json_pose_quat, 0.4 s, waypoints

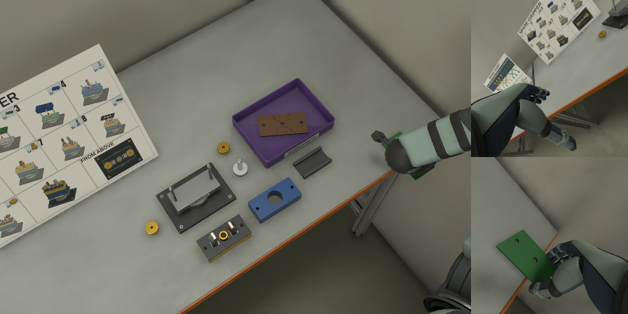R 284 -458 9, 5 -1 -100, -26 -97 -1, 53, tips 13 6 105, 18 71 105, 3 72 105, -11 72 102. L 438 351 172, 0 0 -100, -100 0 0, 81, tips 13 10 103, 18 -89 104, 3 -89 105, -11 -90 102. Base. Camera 242 156 1039, 32 -31 -89, -76 -65 -5
{"right": {"position": [0.284, -0.458, 0.009], "rotation": [0.001, 0.991, -0.129, 0.028], "gripper": 0.053, "thumb": [0.013, 0.006, 0.105], "index": [0.018, 0.071, 0.105], "middle": [0.003, 0.072, 0.105], "ring": [-0.011, 0.072, 0.102]}, "left": {"position": [0.438, 0.351, 0.172], "rotation": [0.001, 0.707, -0.707, -0.001], "gripper": 0.081, "thumb": [0.013, 0.010, 0.103], "index": [0.018, -0.089, 0.104], "middle": [0.003, -0.089, 0.105], "ring": [-0.011, -0.090, 0.102]}, "base": [0.000, 0.000, 0.000]}

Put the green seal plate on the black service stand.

{"right": {"position": [0.300, -0.456, 0.043], "rotation": [0.004, 0.993, -0.113, 0.031], "gripper": 0.038, "thumb": [0.013, 0.022, 0.103], "index": [0.017, 0.062, 0.104], "middle": [0.004, 0.067, 0.104], "ring": [-0.011, 0.071, 0.102]}}
